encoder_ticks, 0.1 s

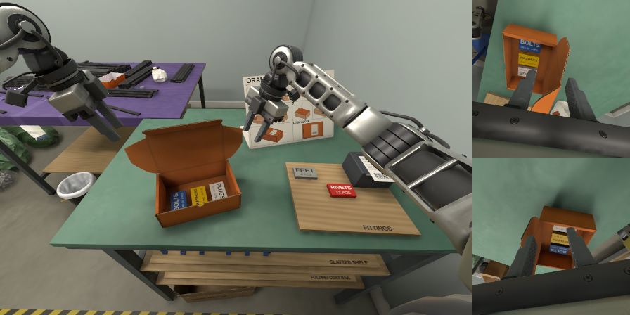R joints 66 33 -47 76 -104 99 -80, 549 -188 207, 7 31 -95, -91 -37 -19, 45. L joints 89 34 -72 73 -87 94 -48, 552 166 277, 6 -26 -96, 100 5 5, 44. Torso joints 464. Base. Head -15 43. Camera 120 -21 523, 71 -19 -68, -26 -97 0
2802,2425,1513,2917,859,3171,1141,45,3059,2435,1230,2876,1061,3119,1498,44,464,0,0,2048,1877,2532

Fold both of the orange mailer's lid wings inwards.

2893,2328,1514,2708,866,3210,1280,45,3011,2427,1242,2768,1087,3089,1386,44,464,0,0,2048,1877,2532
